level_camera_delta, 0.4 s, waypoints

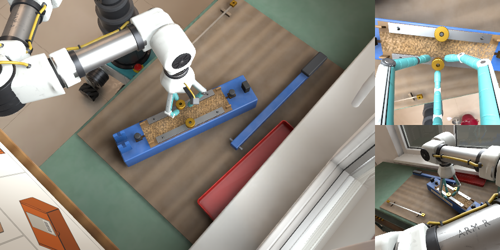R -66 1041 464, 0 100 0, -100 0 -3, 35, tips 0 -24 199, 20 12 199, -21 12 200. Base. Camera 1136, -4 93 36, 100 5 0

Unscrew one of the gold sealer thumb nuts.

R499500500499625499501t500500500i500500500m500501500 B500500500
